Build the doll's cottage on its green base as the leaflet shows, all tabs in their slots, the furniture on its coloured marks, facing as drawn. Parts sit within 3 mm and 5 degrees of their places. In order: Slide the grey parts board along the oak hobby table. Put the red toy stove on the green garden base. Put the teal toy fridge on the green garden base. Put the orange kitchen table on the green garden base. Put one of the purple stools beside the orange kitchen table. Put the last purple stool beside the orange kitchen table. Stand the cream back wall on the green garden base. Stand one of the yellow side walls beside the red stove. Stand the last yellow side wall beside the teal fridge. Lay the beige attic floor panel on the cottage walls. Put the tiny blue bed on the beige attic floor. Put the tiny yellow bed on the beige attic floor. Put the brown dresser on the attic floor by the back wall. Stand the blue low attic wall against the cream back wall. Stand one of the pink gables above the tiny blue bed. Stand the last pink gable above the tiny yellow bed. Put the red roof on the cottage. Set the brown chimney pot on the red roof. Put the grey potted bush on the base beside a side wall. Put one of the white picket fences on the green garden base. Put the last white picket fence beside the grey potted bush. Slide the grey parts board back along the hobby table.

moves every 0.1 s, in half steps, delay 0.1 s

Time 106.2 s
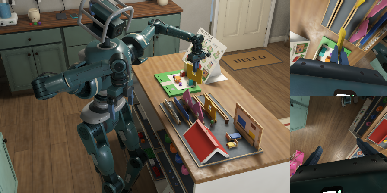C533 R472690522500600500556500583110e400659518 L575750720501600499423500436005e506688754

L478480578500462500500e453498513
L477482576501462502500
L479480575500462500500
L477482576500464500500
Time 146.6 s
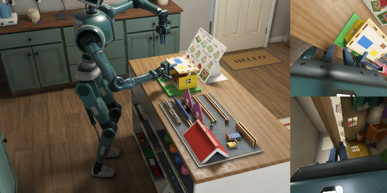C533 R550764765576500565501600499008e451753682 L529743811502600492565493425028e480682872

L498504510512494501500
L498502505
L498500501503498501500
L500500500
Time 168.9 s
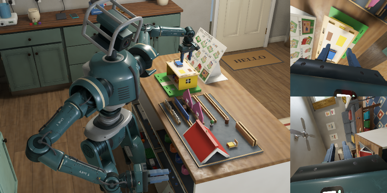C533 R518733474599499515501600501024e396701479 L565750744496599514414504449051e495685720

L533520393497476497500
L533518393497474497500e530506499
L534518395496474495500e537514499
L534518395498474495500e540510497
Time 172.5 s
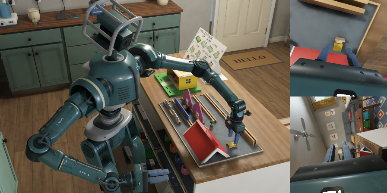C533 R518733474599499515501600501024e396701479 L612789590500600500527500404051e570709647

hold
L500510500500498500500
L500524500
L499538498500498500500
L499544498500498500500
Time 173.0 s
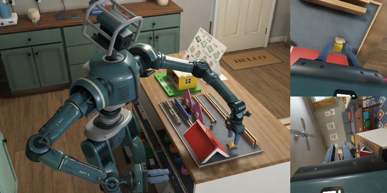C533 R518733475599499515501600501024e396701479 L612792590500600500528500404051e570712645

L500540500
L500528500
hold
L500504500
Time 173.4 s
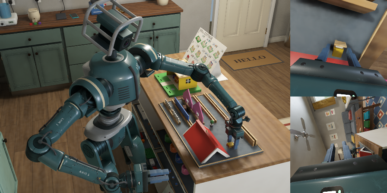C533 R518733475599499515501600501024e396701479 L612800590500600500529500404051e569715643

hold
L500500500500500500460
L500500500500500500460
L500500500500500500460
L500500500500500500460
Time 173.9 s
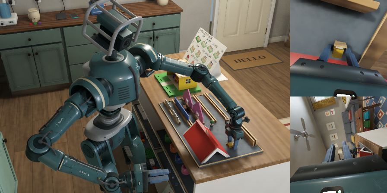C533 R518733475599499515501600501024e396701479 L612800590500600500529500404037e569715643

L500500500500500500467
hold
hold
hold
L500484500
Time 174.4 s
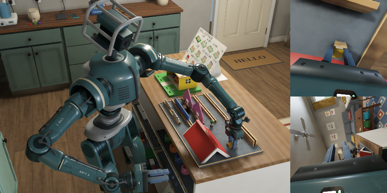C533 R518733475599499515501600501024e396701479 L612800590500600500529500404030e569715643

L499466503
L494444516500496500500
L489430534500490500500
L481428559498486501500
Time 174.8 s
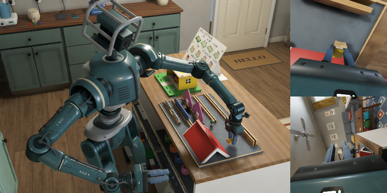C533 R518733474599499515501600501024e396701479 L611787594501600500533499406030e570709651

L473440580499482503500
L468456594501478502500
L466466599501474502500
L466474603501472502500
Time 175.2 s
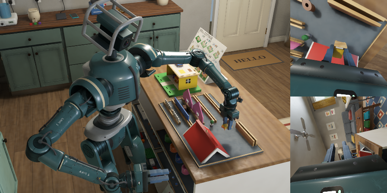C533 R518733475599499515501600501024e396701479 L605779611501600500546499411030e566702672

L465480606501472502500
L464484604501472502500
L464486604498470501500
L464488604498470501500
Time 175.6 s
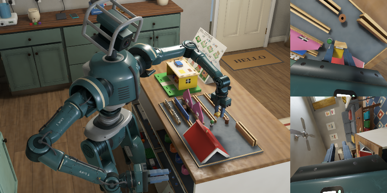C533 R518733475599499515501600501024e396701479 L598775633501600499564499423030e555698692

L464488604501468502500
L466486603501468502500
L466486603501468502500
L466486603500468500500
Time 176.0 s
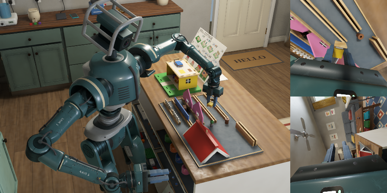C533 R518733475599499515501600501024e396701479 L590772656501600499580499440030e540693706

L466486603500466500500e419478550
L465486606501466502500e417484544
L465486606501466502500
L466486603500466500500
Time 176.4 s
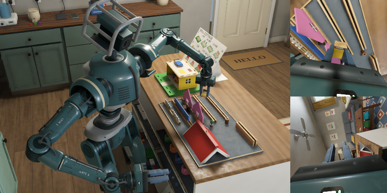C533 R518733475599499515501600501024e396701479 L582769681500600499593499464030e523689715

L466488603500466500500
L466486603500468500500
L466486605501468502500e433486513
L465486606501468502500e442494509
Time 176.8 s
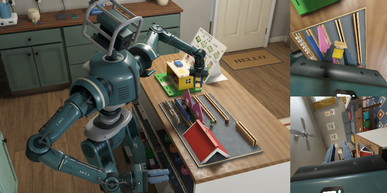C533 R518733475599499515501600501024e396701479 L575766703500600499599499488030e508685719

L466486603501470502500e448494506
L466486603500472500500e453494504
L464486604500472500500e457496502
L465488606502472499500e465496500
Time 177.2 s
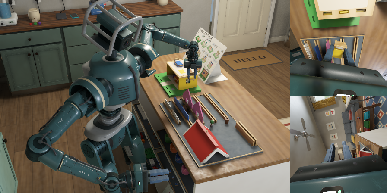C533 R518733474599499515501600501024e396701479 L568763722500600499600500506030e497684720

L465490606502474499500e474502501
L466494603501476502500e485506500
L467498601501478502500
L470510588500482500500
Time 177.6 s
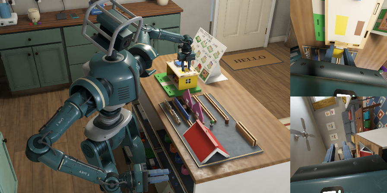C533 R518733475599499515501600501024e396701479 L561762744500600499597500524030e494685720

L475520571502486499500
L488526541
L498524516
L501516502500498500500
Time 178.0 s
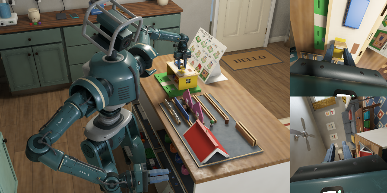C533 R518733475599499515501600501024e396701479 L558767754500600499595500530030e495687720

L500508500500498500500
L500502500
hold
hold
L499506498502500499500
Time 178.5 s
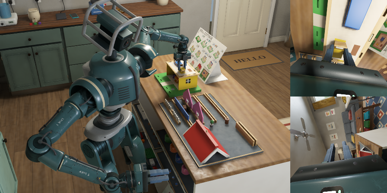C533 R518733474599499515501600501024e396701479 L558768753501600499595500531030e495688720

L499514498504500500500
L499518498
L500516500
hold
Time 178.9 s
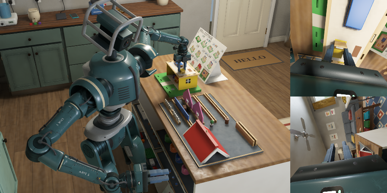C533 R518733474599499515501600501024e396701479 L558771753500600501595499531030e496688720

hold
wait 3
L501502502e496506500
L501500502
L503498501
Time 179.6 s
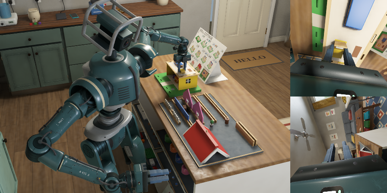C533 R518733475599499515501600501024e396701479 L558771753500600501595499531030e495689720

L502500499500502500500
L502502499
L502504499
hold
hold
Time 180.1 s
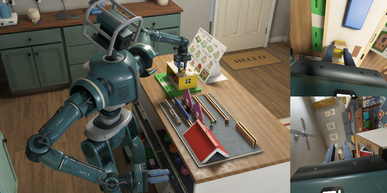C533 R518733474599499515501600501024e396701479 L558771753500600501595499530030e496689720

hold
L500504500500500500511
hold
hold
hold
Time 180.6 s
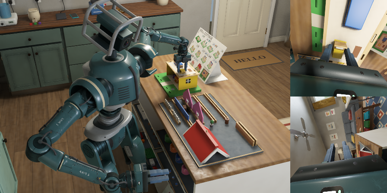C533 R518733475599499515501600501024e396701479 L558771753500600501595499530041e496689720

hold
hold
L501484502
L501466497
L502446484500504500500
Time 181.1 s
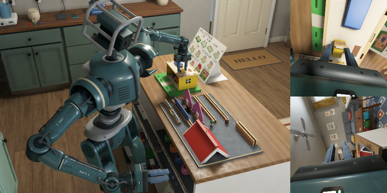C533 R518733475599499515501600501024e396701479 L558768753500600501595499530041e495688720

L504436465500510500516
L509446432500518500500e474472496
L515468403499526498500e474482496
L518484389499530498500e486488498
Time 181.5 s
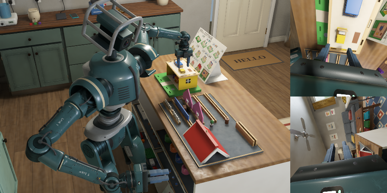C533 R518733474599499515501600501024e396701479 L560757740501600501598499518057e490682720

L519492386499534498500e495488498
L519496386499536498500e506494499
L519500386499538498500e513498501
L520500390499538498500e522500501
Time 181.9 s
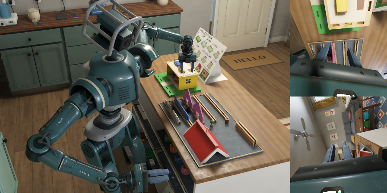C533 R518733474599499515501600501024e396701479 L564756716503600501600497492057e490680719

L519500392499538498500e531502501
L518500395501538497500e538504501
L519500397501540497500e542504501
L517500398502540499500e552508498
